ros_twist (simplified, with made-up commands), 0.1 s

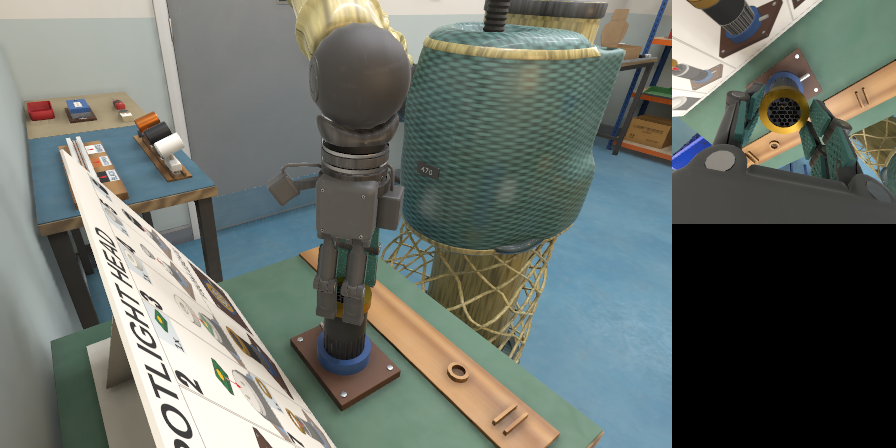R 653 248 120, 0 0 -100, -83 -56 0, 56. Camera 904 517 420, -56 -66 -51, -77 63 3

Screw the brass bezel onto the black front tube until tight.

twist: {linear: {x: 0.002, y: 0.004, z: -0.001}, angular: {x: 0.00, y: -0.03, z: -0.80}}
gripper: {position: 0.046}
